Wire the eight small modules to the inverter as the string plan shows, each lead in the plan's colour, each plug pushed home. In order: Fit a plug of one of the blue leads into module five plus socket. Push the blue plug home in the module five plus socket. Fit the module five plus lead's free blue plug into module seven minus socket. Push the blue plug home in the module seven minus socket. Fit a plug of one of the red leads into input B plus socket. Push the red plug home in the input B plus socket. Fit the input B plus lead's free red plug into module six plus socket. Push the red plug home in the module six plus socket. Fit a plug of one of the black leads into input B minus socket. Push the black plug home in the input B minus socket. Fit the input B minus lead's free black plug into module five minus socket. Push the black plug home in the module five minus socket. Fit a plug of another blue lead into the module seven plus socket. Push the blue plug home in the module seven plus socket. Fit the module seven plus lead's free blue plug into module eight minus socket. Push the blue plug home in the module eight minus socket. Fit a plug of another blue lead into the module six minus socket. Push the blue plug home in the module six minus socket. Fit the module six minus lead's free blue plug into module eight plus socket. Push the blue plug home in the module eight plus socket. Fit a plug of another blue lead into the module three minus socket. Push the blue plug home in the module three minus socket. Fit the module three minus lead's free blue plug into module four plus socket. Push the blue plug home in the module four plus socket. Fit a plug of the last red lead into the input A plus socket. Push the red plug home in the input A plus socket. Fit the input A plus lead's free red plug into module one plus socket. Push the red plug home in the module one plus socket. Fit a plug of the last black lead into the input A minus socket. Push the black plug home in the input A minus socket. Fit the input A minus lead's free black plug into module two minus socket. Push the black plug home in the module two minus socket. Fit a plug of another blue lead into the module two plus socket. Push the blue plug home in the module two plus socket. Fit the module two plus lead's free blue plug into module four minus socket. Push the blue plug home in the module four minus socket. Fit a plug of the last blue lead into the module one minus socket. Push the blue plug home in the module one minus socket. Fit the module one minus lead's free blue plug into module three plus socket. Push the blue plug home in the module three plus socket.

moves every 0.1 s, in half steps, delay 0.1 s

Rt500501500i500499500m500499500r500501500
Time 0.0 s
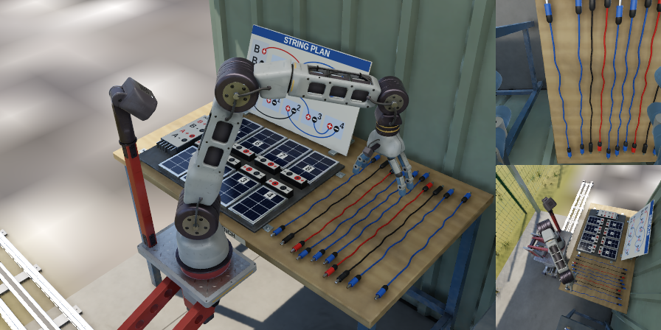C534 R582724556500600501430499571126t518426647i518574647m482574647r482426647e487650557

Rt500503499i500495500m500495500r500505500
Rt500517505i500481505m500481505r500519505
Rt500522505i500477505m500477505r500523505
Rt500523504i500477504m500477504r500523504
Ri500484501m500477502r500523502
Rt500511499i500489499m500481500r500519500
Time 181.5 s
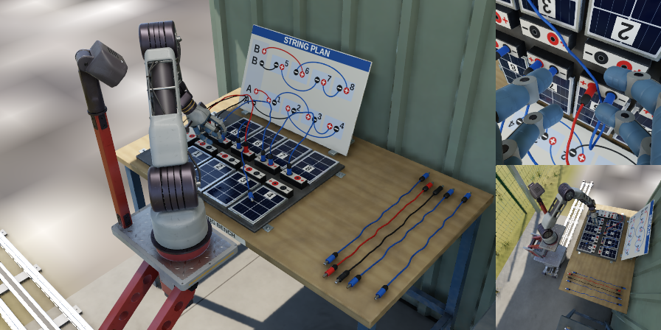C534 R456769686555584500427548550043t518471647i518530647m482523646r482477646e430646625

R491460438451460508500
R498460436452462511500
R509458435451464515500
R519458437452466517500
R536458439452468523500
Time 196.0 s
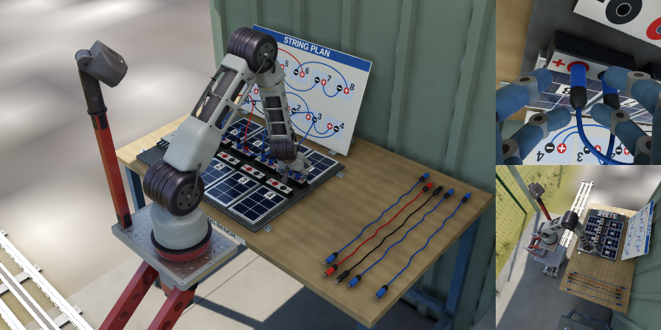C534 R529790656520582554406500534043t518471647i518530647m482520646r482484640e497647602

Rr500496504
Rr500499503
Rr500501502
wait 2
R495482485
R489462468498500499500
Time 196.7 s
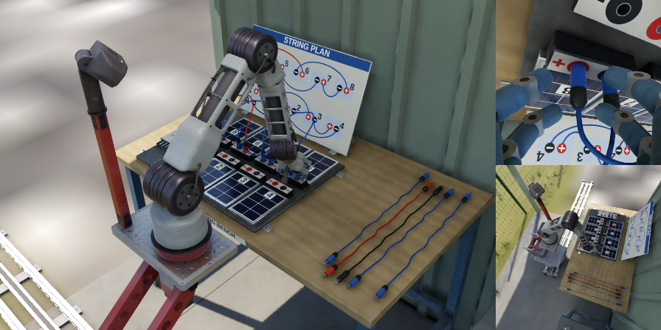C534 R529789656520582554406500534043t518471647i518530647m482523647r482477646e497647602

R483446452494500498500
R480442444486498497500
R477430430473498493500
R475424418461500490500
R483428409456504491500
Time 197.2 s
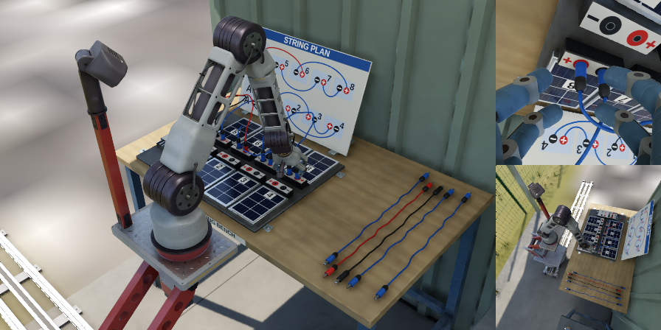C534 R525776643522586546406506533043t518471647i518530647m482523647r482477647e487633591

R497442402452508496500
R518466397449514503500
R539490399447518509500
R559514408445522514500
R571530417444524520500
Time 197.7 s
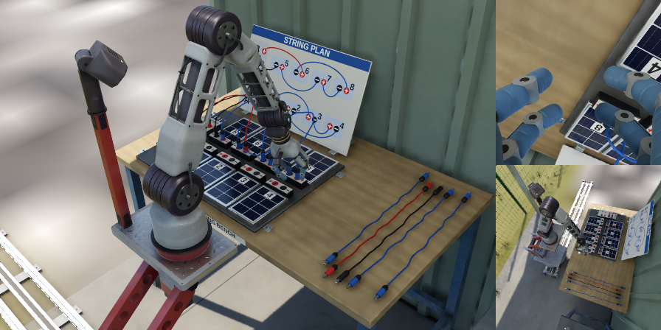C534 R526765617524597506408521534043t518471647i518530647m482523647r482477647e475623579

R578540426446526526500
R579542428447528528500
R579544428451530530500
R579546428457530532500
R576548430462530534500
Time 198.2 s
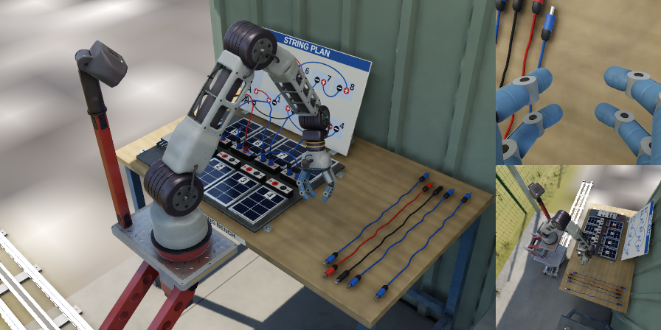C534 R544774596498591459413518546043t518471647i518530647m482523647r482477647e499640588

R570550435469530535500
R556556441473530534500
R545562449476526533500
R528564462481520531500
R513558473485514526500
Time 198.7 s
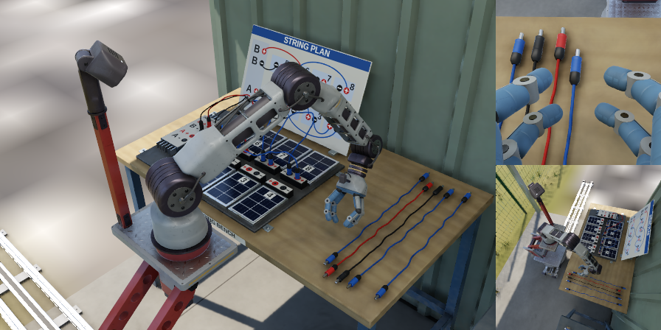C534 R559787580459571443423507563043t518471647i518530647m482523647r482477647e527672588

R504544484490510520500
R501532492494506515500
R500518496496504509500
hold
hold
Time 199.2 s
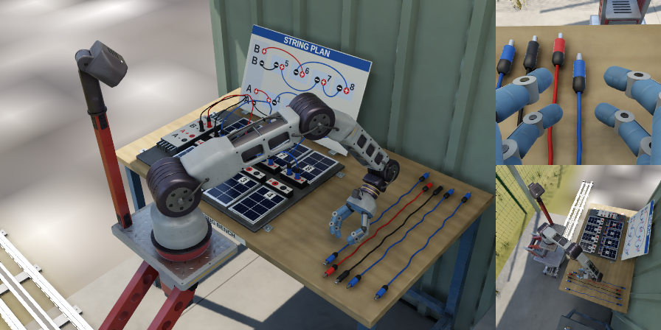C534 R560797576443557441428500570043t518471647i518530647m482523647r482477647e535693586

hold
R489518489
R480534479
R473540472500502500500
R471530471
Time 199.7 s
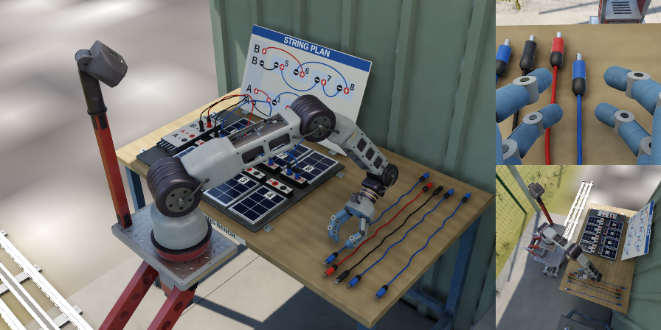C534 R558800573443557441428500570043t518471647i518530647m482523647r482477647e536694586

R471518471
R478508476
R486504486
hold
hold
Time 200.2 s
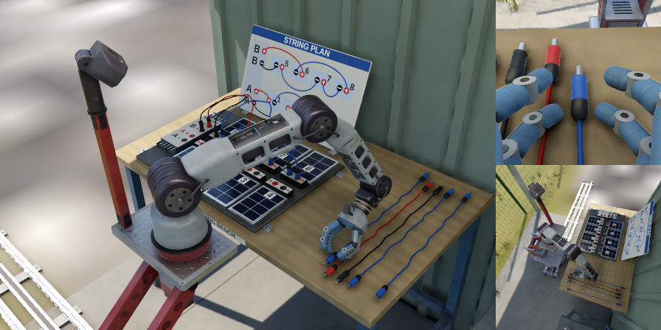C534 R552805567442557442429500571043t518471647i518530647m482523647r482477647e536692583

hold
Rm500485498r500513499
Rm500480493r500520493
Rm500480493r500520493
Rm500481491r500519491
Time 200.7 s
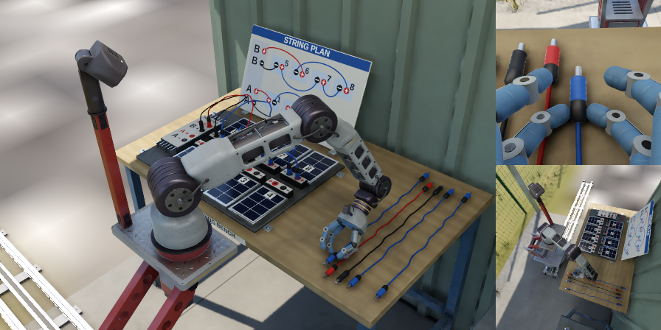C534 R552805567442557442429500570043t518471647i518530647m482514645r482485645e536692583

Rm500481491r500519491
hold
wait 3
R498474499
R494444500501502498500
R479412498500510494500
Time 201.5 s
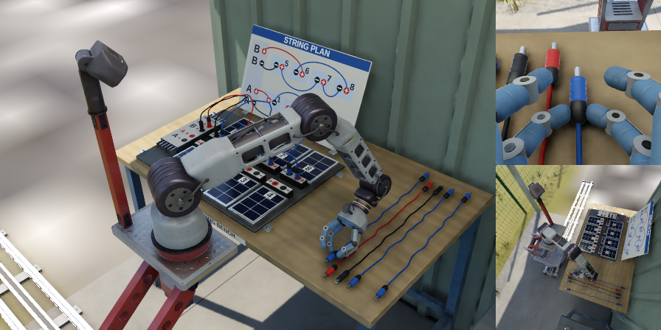C534 R552802567442557442429500571043t518471647i518530647m482514645r482486645e536691583

R462398498497516490500
R450386495496522490500
R446384495496524488500
R444382494497526486500
R441380496498526484500
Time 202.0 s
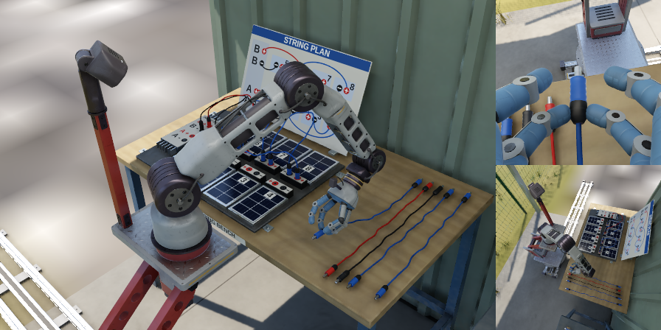C534 R541774566440562450442508581043t518471647i518530647m482514645r482486645e526664578

R441382496499526482500
R441382497500526478500
R441382502501526477500
R439382507502524475500
R436386515505522472500
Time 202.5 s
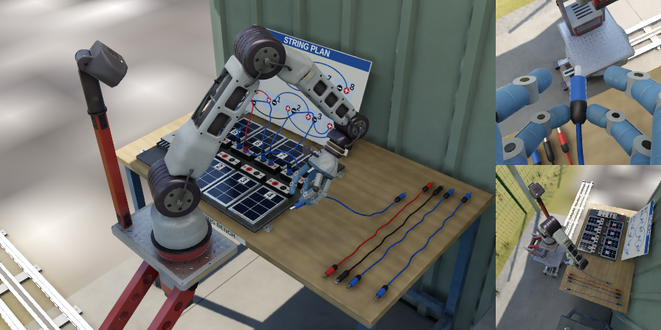C534 R526744566443574464464517592043t518471647i518530647m482514645r482486645e502634568

R435388521508520471500
R433392527511516468500
R432394535514514467500
R431398543515510467500
R429406551517506468500
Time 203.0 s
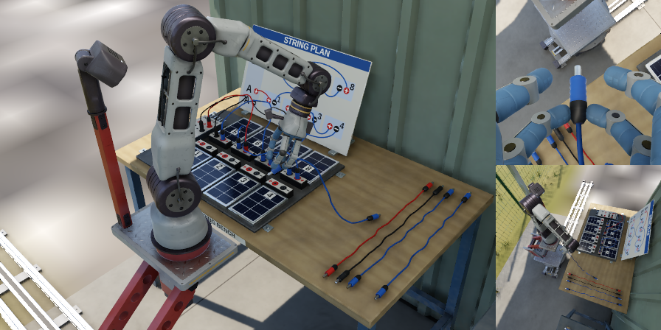C534 R510716574462590479483516597043t518471647i518530647m482514645r482486645e462614555

R424420560519500473500
R418434568520494478500
R416454578519488486500
R415468582516484492500
R427488578522482494500
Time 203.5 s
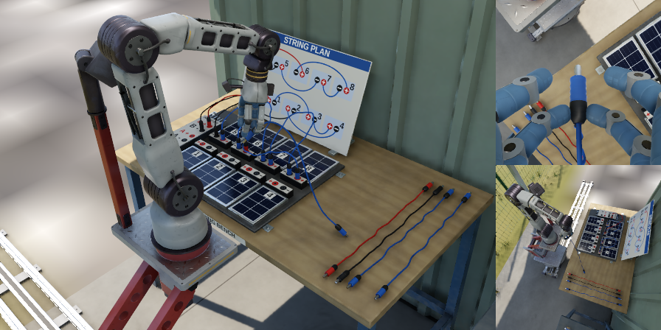C534 R490699591482598493481503598043t518471647i518530647m482514645r482486645e430612539

R442504569526480493500
R467524560528484494500
R487544557526488493500
R501564565528490494500
R507580574531490493500
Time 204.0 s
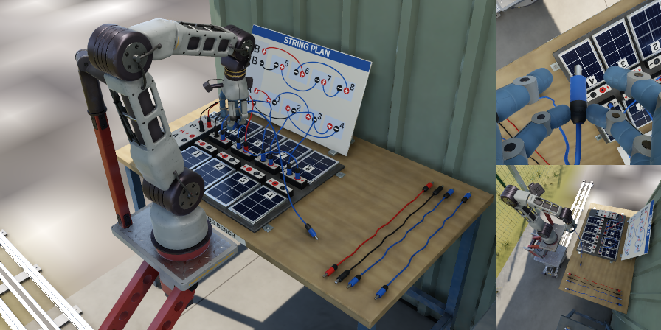C534 R479704608489599512468485593043t518471647i518530647m482514645r482486645e427613532

R512590583530492491500
R514594583526494489500
R515596584523494486500
R515600584520494482500
R514602581515494478500
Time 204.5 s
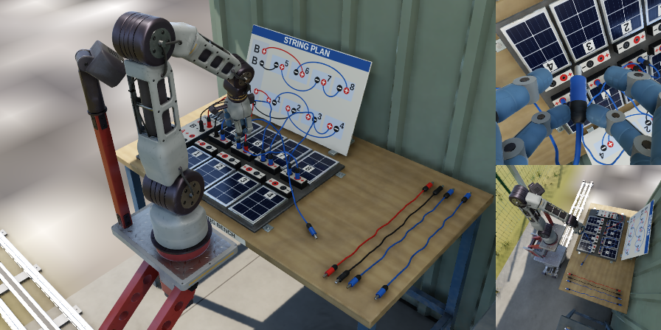C534 R482726630496594534460468586043t518471647i518530647m482514645r482486645e438611544

R514606581510494476500
R511608578505492472500
R510608575504490469500
R507598568500490468500
R509590558498492469500
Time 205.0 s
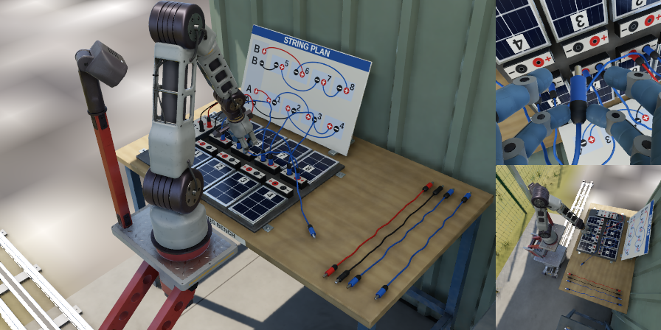C534 R486753649515591540448473581043t518471647i518530647m482514645r482486645e453616573

R507586557497492466500
R508594559494490463500
R507594557495490464500
R509586542496494472500
R508570527497496481500
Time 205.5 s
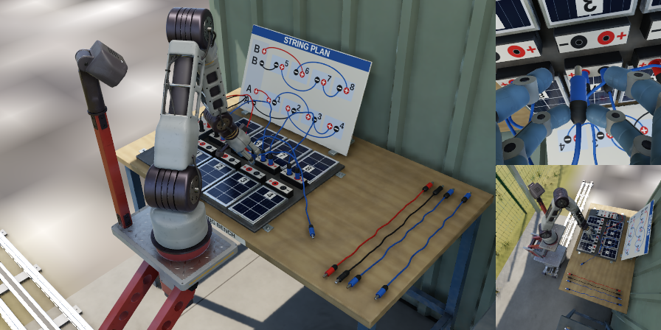C534 R488775663538584538437494577043t518471647i518530647m482514645r482486645e456631606

R507554516
R503538508
R503518503
hold
hold
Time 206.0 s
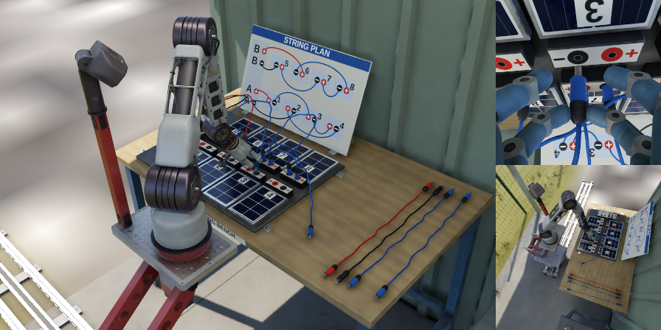C534 R490786666543582537436499577043t518471647i518530647m482514645r482486645e457642619

hold
hold
hold
R500502500501500498500
R498508499
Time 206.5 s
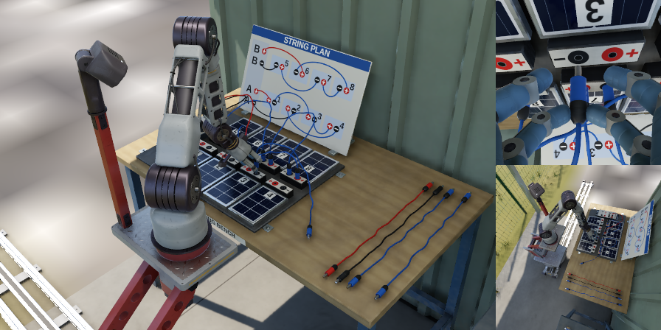C534 R490786666543582537436499577043t518471647i518530647m482514645r482486645e457642619

R496516500500500496500
R497516501
R497512501
R501508498
R500508500
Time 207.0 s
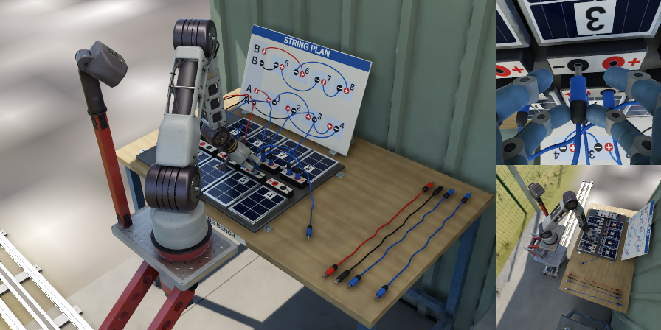C534 R489789666545581537436500577043t518471647i518530647m482514645r482486645e457645622

R500508500
R500506500
hold
hold
hold
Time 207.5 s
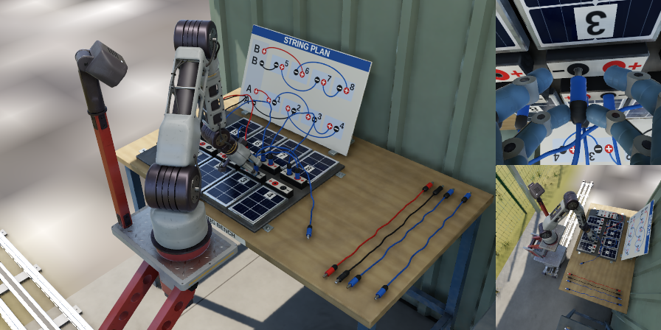C534 R489790666545581537436500577043t518471647i518530647m482514645r482486645e457646623

R500506500
R500512500
R500516500
R500516500
hold
hold
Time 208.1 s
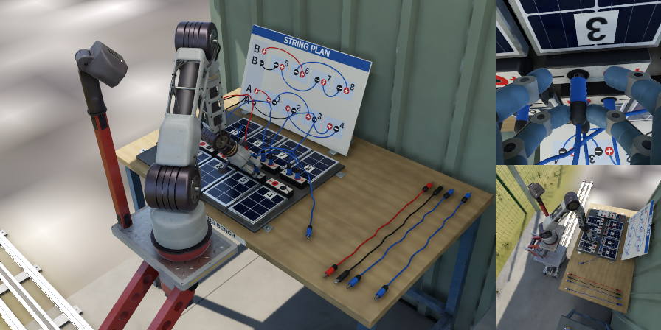C534 R489792666545581537436500577043t518471647i518530647m482513644r482486644e457648625

Rm500502499r500498499
Rm500510499r500490499
Rm500509498r500491498
Rm500510498r500490498
Rm500506502r500494502
Rm500502503r500499503
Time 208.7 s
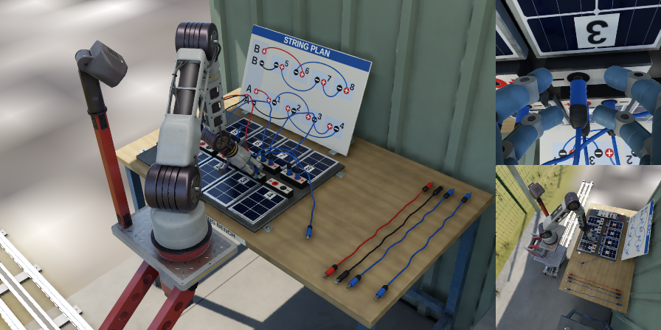C534 R489793666545581537436500577043t518471647i518530647m482522642r482477643e458648625

Rm500499504r500502504
hold
hold
hold
hold
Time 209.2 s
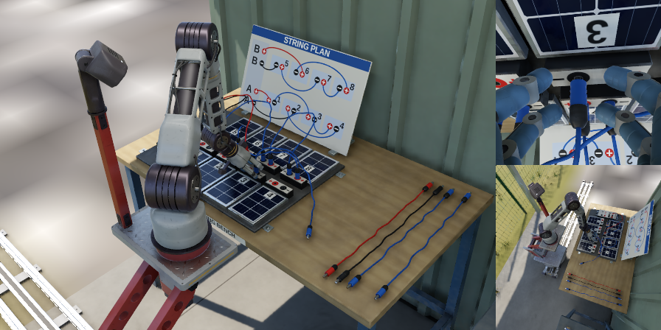C534 R489793666545581537436500577043t518471647i518530647m482523646r482476647e458648625

R502480501
R502462501499500502500
R502468501
hold
R500500500
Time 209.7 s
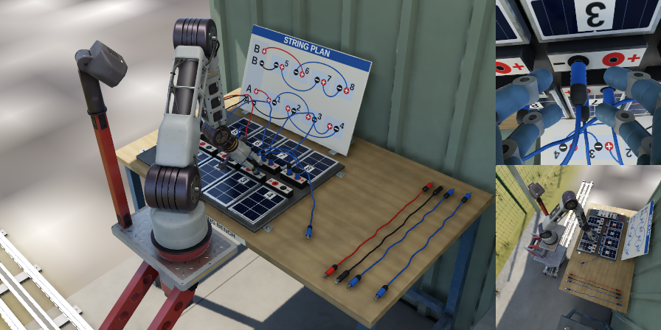C534 R490787666544582537436500577043t518471647i518530647m482523646r482477647e457644621

hold
Rm500492500r500509500
Rm500480493r500520493
Rm500480493r500520493
Rm500481491r500519491
Rm500482490r500518490
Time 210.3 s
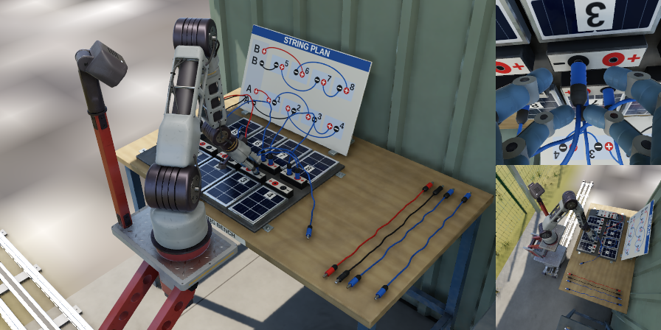C534 R490787666544582537436500577043t518471647i518530647m482509643r482491643e457644621

Rr500518490
Rm500482490r500518490
hold
Rm500482490r500518490
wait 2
R500508500
R501516503
R501522503m500482490r500518490
R500528500
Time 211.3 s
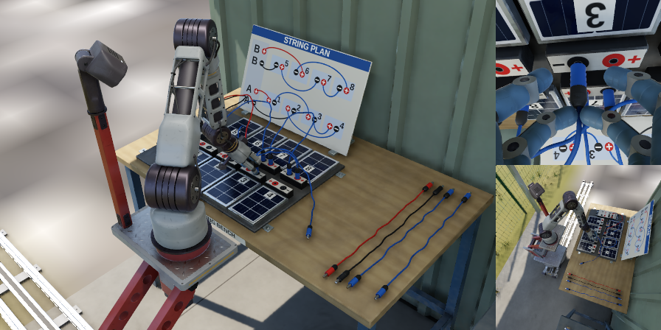C534 R490788667544582537436500577043t518471647i518530647m482508642r482491642e457645622

R501532498m500482490
R499532497
hold
R499528497
R500512496
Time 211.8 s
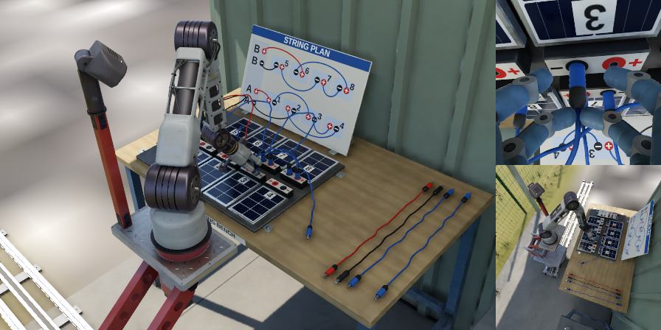C534 R490790667546580539436500577043t518471647i518530647m482508640r482490640e457647624

R498498495
R498496495
hold
hold
Rm500502500r500498500
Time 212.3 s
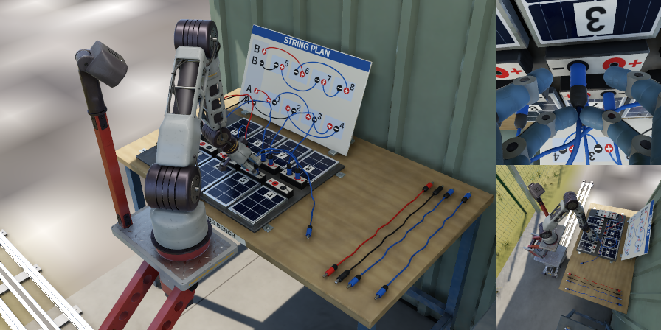C534 R490789667544582537436500576043t518471647i518530647m482508641r482492641e457646622

Rm500510499r500490499
Rm500509498
Rm500514502r500485503
Rm500510505r500490505
Rm500504504r500496504
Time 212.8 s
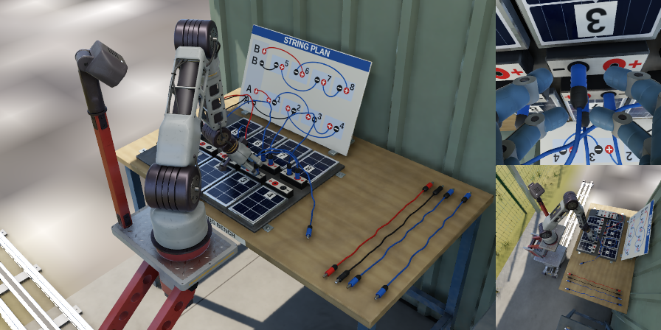C534 R490789666544582537436500577043t518471647i518530647m482520641r482480642e458645622

Rm500501504r500499503
hold
hold
hold
R489482491
R479464478499498502500
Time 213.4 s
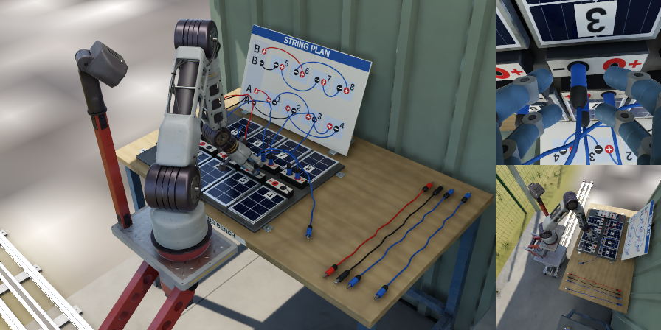C534 R490789666544582537436500577043t518471647i518530647m482523646r482477646e458645622

R473446465497494507500
R481440456495492513500
R494428441491486522500
R508422432487482531500
R526424426485480533500
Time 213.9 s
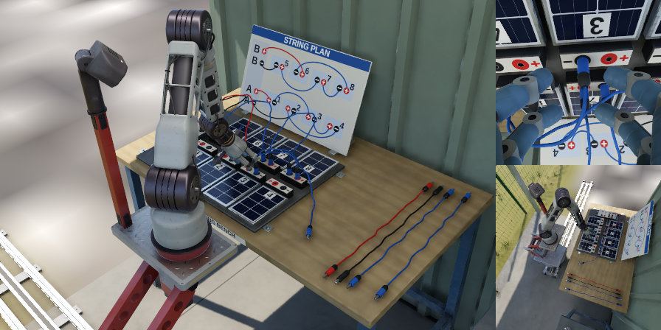C534 R485776657534587537431497572043t518471647i518530647m482523646r482477646e456631606

R536434428482480527500
R553446429477480525500
R570454429471480523500
R587466430465478522500
R595476437459476520500
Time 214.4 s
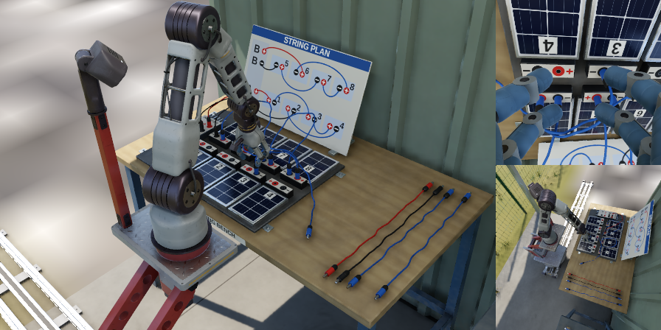C534 R494760639506597524421489561043t518471647i518530647m482523646r482477646e462620580

R599484443454474518500
R598488449450472516500
R595490457450472516500
R589494463449472514500
R576494468453476509500
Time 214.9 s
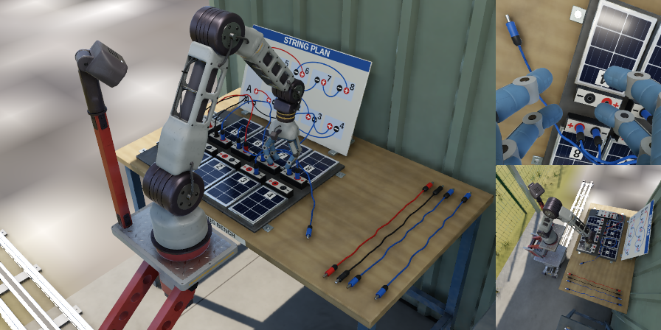C534 R517755624487598486410495543043t518471647i518530647m482523646r482477646e478626585

R562496476460482508500
R544498483470488505500
R531500489477492504500
R516500493487494501500
R507500499
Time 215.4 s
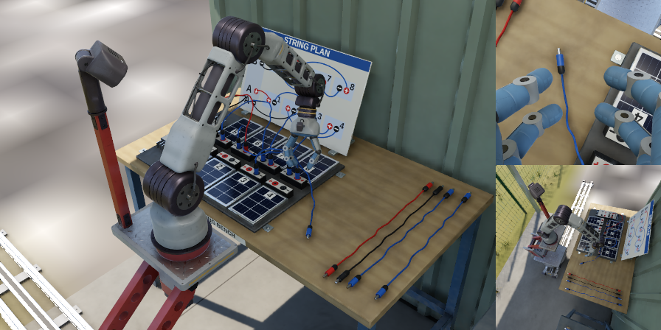C534 R531754617485588455405500531043t518471647i518530647m482523646r482477646e489637595

hold
hold
R507526499492500503500
R516554498484498507500
R526588500475496509500
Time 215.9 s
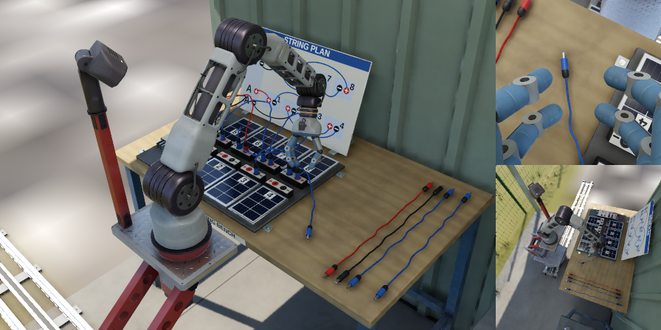C534 R532755616485586451404500529043t518471647i518530647m482523646r482477646e491639597

R527604498471496508500
R528620496467494508500
R522618489467494508500
R515608489472494506500
R507590488477494504500
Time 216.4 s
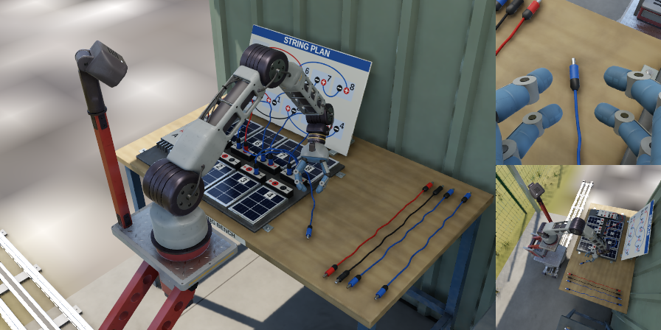C534 R538781615481569430403500525043t518471647i518530647m482523646r482477646e506667613

R502564490483496504500
R501546492488496502500
R500522494
hold
R500500500500500500500
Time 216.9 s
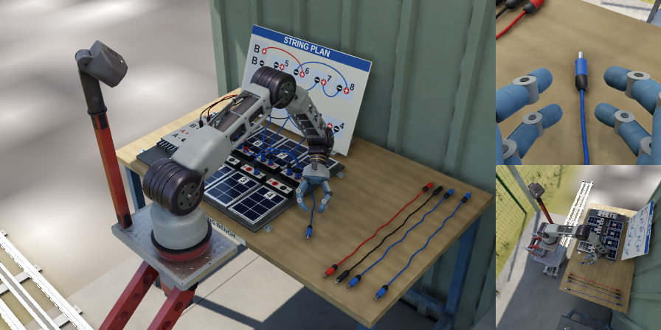C534 R539797612482558420402500522043t518471647i518530647m482523646r482477646e510685619

hold
hold
R495516485
R491532470
R487538458502500501500
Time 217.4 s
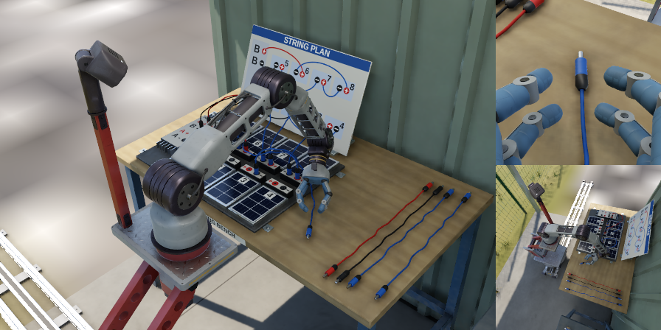C534 R539798611482558420402500522043t518471647i518530647m482523646r482477646e510686619

R486532455
R490522457
R492512467
R495502481
hold
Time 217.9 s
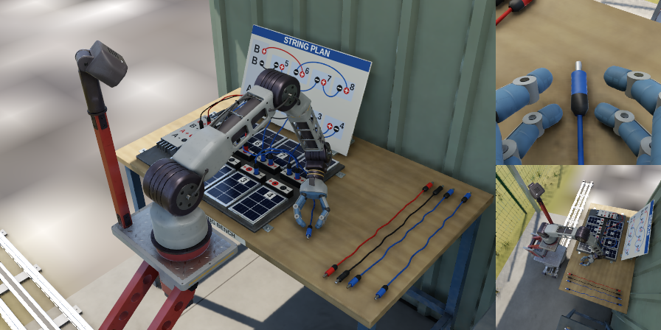C534 R536805600482558421402500522043t518471647i518530647m482523646r482477646e513686617

hold
hold
R501502498
hold
R499502497
hold
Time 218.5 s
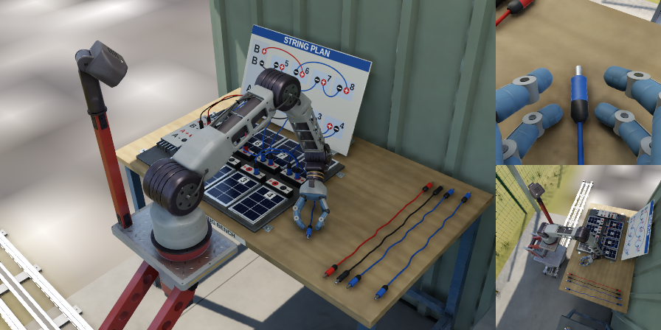C534 R536805599482558421402500522043t518471647i518530647m482523646r482477646e513686616

R500500500
hold
Rm500491500r500509500
Rm500480493r500520493
Rm500480493r500520493
Rm500481491r500519491
Rm500481491r500519491
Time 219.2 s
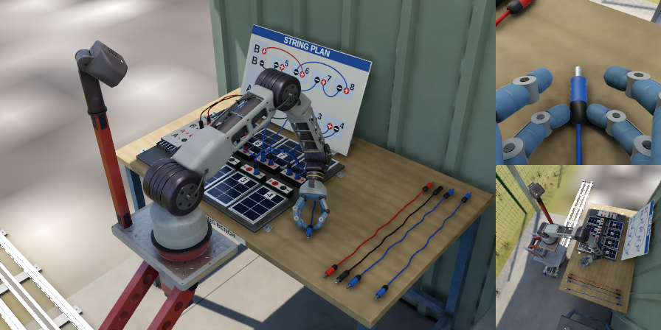C534 R536805599482558421402500522043t518471647i518530647m482514645r482485645e513686616

hold
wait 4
R497476501504504500500
R496454505512508498500
R492444510525518493500
R485452516536528491500
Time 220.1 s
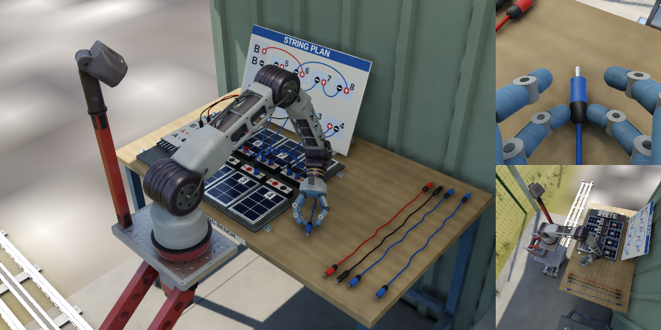C534 R535800600480561423403500524043t518471647i518530647m482514644r482486644e513680614

R482454518546534488500
R481458520547536487500
R478460521545538484500
R477462525544540481500
R473460528543540479500
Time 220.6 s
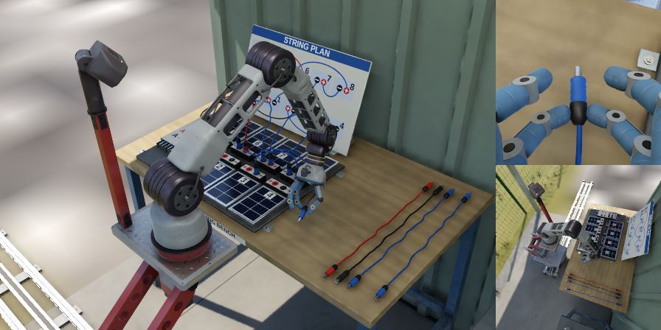C534 R531790606472586458414497550043t518471647i518530647m482514644r482486644e508656600

R472458532541540478500
R470458535540540475500
R468458541539540473500
R462460551537538468500
R458464561534536464500
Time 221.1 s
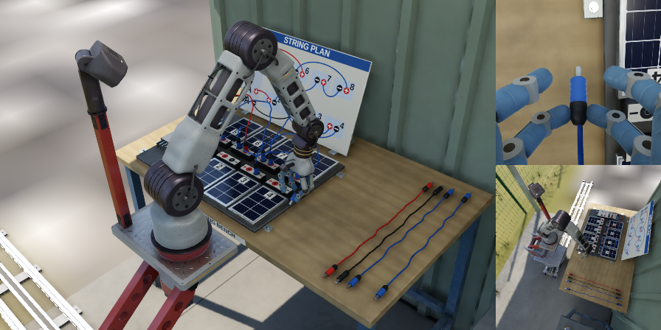C534 R524779616485599500435490576043t518471647i518530647m482514644r482486644e494636586

R453470572531534461500
R451478577527530459500
R457490569519522464500
R467500554511514472500
R476504548507512477500
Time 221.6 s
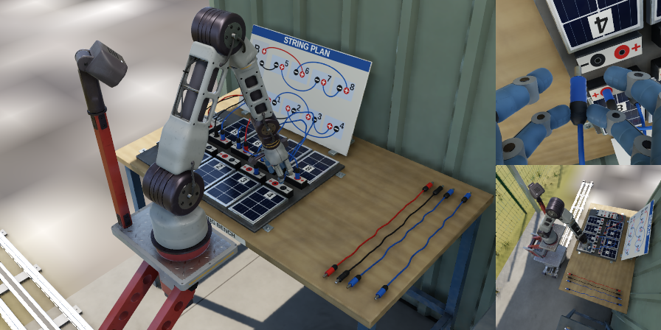C534 R513773633521595524454488588043t518471647i518530647m482514644r482486644e475627588

R473508550504512476500
R468518558501512470500
R467530560500512468500
R475544550501510472500
R486550535499508480500
